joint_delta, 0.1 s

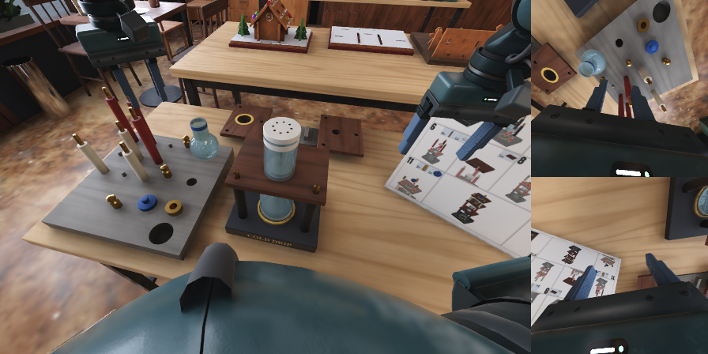R joints 100 84 -78 123 -76 107 -119, 327 -359 921, -1 1 -100, 34 94 1, 88. L joints 111 25 -97 74 107 -97 68, 533 135 958, 0 1 -100, -33 94 1, 42. Torso joints 249. Base. Head -11 49. Camera 106 -15 1174, 64 -12 -76, -19 -98 0

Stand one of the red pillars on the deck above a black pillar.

R499501499501499498500500 L488513478437486508420500 T501 B500500500
